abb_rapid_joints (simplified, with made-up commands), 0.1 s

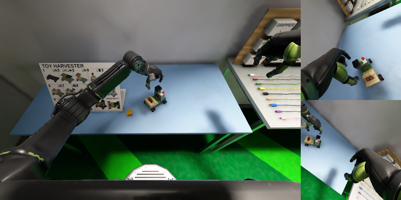R joints 66 82 -31 119 88 -89 25, 402 -359 1173, -1 0 -100, 99 17 -1, 27, tips 15 17 124, 15 76 125, 6 43 74, -10 41 66, -21 39 60. L joints 56 13 -54 78 53 -67 -4, 565 -26 924, 1 -1 -100, -62 79 -2, 46, tips 15 -6 123, 15 -89 123, 6 -44 74, -10 -40 67, -21 -39 59. Torso joints 460. Base. Head 0 54. Camera 97 -3 1419, 59 0 -81, 0 -100 0
T_ROB_R: MoveAbsJ [66.1,81.6,-31.3,118.6,88.0,-89.3,25.1], v10, fine, tool0;
T_ROB_R: g_MoveTo 27.3;
T_ROB_R: Set_thumb [14.9,17.2,124.3];
T_ROB_R: Set_index [14.7,75.8,125.4];
T_ROB_R: Set_middle [6.4,43.2,74.1];
T_ROB_R: Set_ring [-9.8,40.7,65.8];
T_ROB_R: Set_little [-21.5,39.2,59.7];
T_ROB_L: MoveAbsJ [56.2,12.9,-53.9,77.6,52.8,-67.3,-3.7], v10, fine, tool0;
T_ROB_L: g_MoveTo 45.6;
T_ROB_L: Set_thumb [15.3,-5.6,123.2];
T_ROB_L: Set_index [15.0,-88.5,123.5];
T_ROB_L: Set_middle [6.5,-43.8,73.9];
T_ROB_L: Set_ring [-9.8,-40.5,66.5];
T_ROB_L: Set_little [-20.8,-39.4,59.4];
Set_torso [459.5];
Set_base [0.0,0.0,0.0];
Set_head [0.0,54.0];

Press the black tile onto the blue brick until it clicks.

T_ROB_R: MoveAbsJ [66.1,81.6,-31.3,118.6,88.0,-89.3,25.0], v10, fine, tool0;
T_ROB_R: g_MoveTo 27.4;
T_ROB_R: Set_thumb [15.0,17.2,124.3];
T_ROB_R: Set_index [14.7,75.6,125.5];
T_ROB_R: Set_middle [6.4,43.4,73.5];
T_ROB_R: Set_ring [-9.9,40.6,65.0];
T_ROB_R: Set_little [-20.8,39.0,59.3];
T_ROB_L: MoveAbsJ [54.6,17.9,-52.7,86.6,53.6,-70.7,-0.8], v400, fine, tool0;
T_ROB_L: g_MoveTo 47.7;
T_ROB_L: Set_thumb [15.2,-3.6,123.6];
T_ROB_L: Set_index [15.1,-89.0,123.6];
T_ROB_L: Set_middle [5.6,-43.9,74.1];
T_ROB_L: Set_ring [-10.1,-40.1,66.6];
T_ROB_L: Set_little [-21.0,-39.3,59.2];
Set_base [0.0,-0.1,0.0];
